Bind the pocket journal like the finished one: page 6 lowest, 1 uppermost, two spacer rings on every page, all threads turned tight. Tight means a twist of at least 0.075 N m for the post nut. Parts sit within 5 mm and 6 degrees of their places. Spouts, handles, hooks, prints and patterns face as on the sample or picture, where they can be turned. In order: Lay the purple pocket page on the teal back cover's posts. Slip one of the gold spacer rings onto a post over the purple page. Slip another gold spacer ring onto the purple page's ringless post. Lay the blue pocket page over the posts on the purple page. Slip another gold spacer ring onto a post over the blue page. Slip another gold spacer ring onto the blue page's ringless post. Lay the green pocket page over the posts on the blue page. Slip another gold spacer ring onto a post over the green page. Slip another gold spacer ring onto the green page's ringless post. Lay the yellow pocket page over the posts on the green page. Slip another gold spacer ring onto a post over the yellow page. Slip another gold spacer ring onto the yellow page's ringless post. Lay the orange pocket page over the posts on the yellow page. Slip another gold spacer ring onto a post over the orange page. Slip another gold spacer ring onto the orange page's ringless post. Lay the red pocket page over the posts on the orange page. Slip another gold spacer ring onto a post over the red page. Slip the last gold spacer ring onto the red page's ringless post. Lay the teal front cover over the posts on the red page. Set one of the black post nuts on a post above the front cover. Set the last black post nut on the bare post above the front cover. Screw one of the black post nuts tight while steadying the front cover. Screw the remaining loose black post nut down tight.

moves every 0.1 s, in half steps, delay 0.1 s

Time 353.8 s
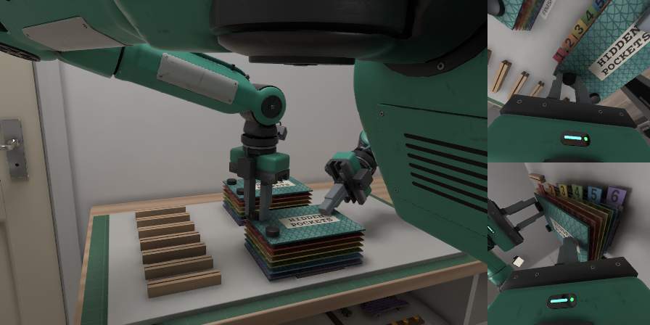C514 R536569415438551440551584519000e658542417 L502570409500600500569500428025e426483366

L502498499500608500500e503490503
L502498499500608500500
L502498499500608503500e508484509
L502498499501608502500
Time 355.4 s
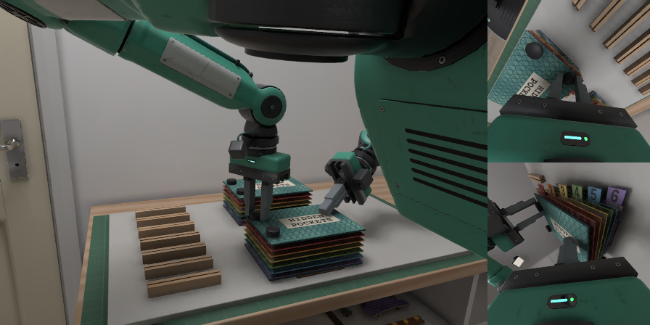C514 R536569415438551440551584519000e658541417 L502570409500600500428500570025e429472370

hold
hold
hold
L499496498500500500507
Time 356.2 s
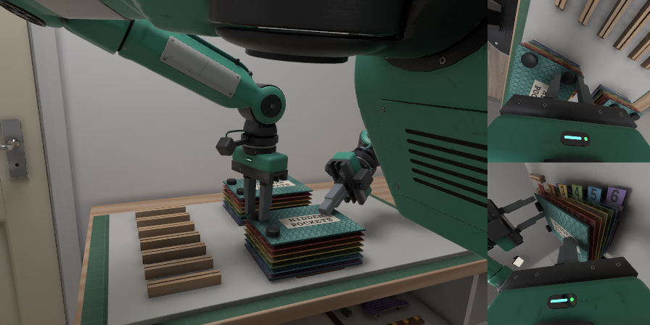C514 R536569415438551440551584519000e658541417 L502570409500600500437500578032e429472370

L502500499500460500500
L502498499500432500500e501504502
L499498498500412500500
L499498498502398499500
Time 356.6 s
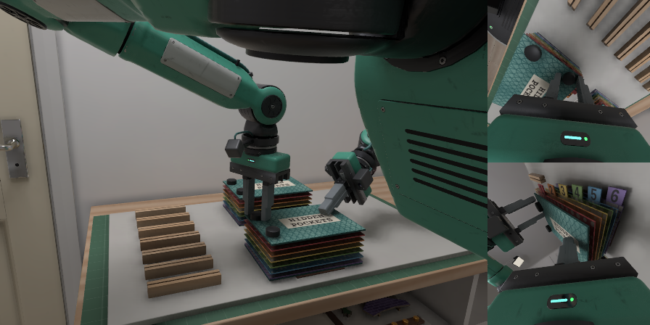C514 R536569415438551440551584519000e658542417 L502570409500600500419500559032e429473370

L500500497502394499500e499512498
L500500497500392500500
L502498499500392500500
L502498499502392499500e499512498
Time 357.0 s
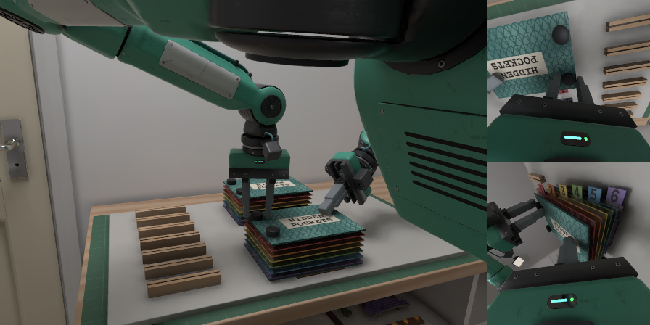C514 R536569415438551440551584519000e658542417 L502570409500600500402500480032e428476369

L500498497502392499500
L499500498500392500500
L499500498500392500500e500516500
L500498500500392500500
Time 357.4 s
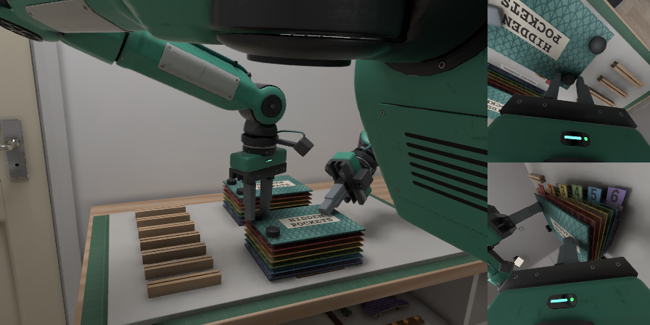C514 R536569415438551440551584519000e658542417 L502570409500600500444500417032e427478368

L500498497502394499500e497512497
L500500497502392499500
L502498499502392499500
L502500499500394500500e501512502
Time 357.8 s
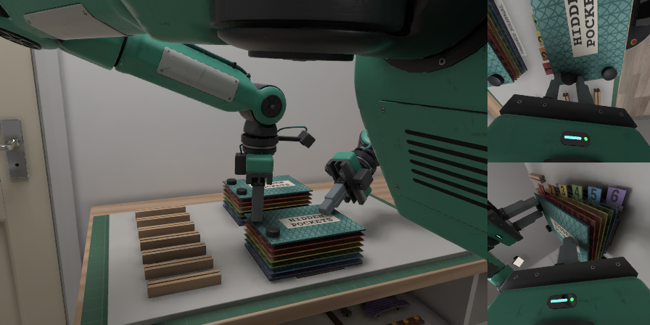C514 R536569415438551440551584519000e658541417 L502570409500600501518501402032e426481367

L500500500500394500500
L500498500502394499500
L500498497502390499500e495516494
L499498496500392500500
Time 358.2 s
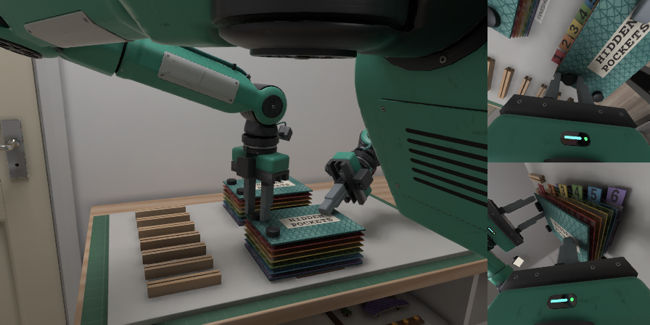C514 R536569415438551440551584519000e658541417 L502570409500600501575501434032e426483366

L502498499500392500500e500512500
L502500499502392499500
L500500497502392499500e495512494
L499500498502392499500
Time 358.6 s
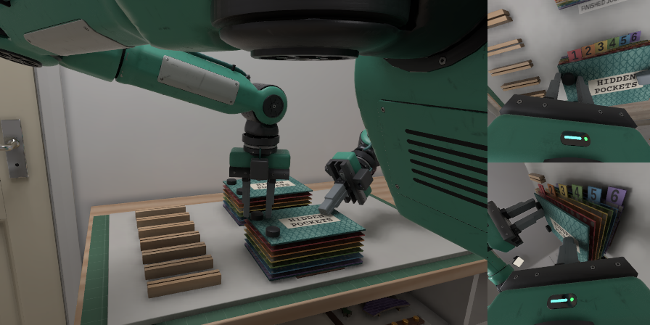C514 R536569415438551440551584519000e658541417 L502570409499600500600501505032e425486366

L500498500502392499500
L502500499502392499500e500520497
L500498497502394499500
L500498497502392499500e500514497
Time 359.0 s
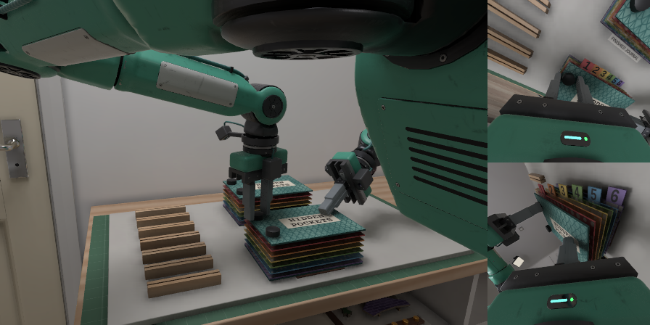C514 R536569415438551440551584519000e658541417 L502570409499600500569500573032e425489365

L502498499500392497500
L502500499502400499500
L499500498500418500500e502514499
L499498498500446500500
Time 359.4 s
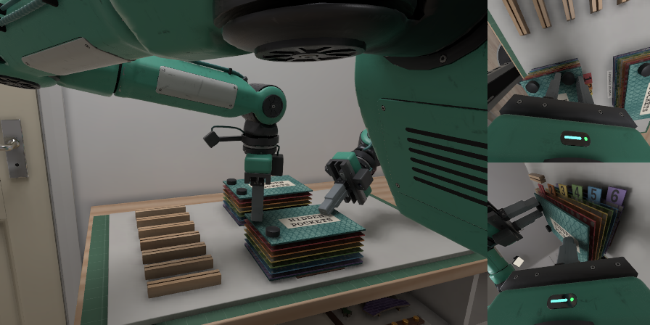C514 R536569415438551440551584519000e658541417 L502570409500600500493500600032e424494363

L500498500500474500500
hold
hold
L500498497500500500497
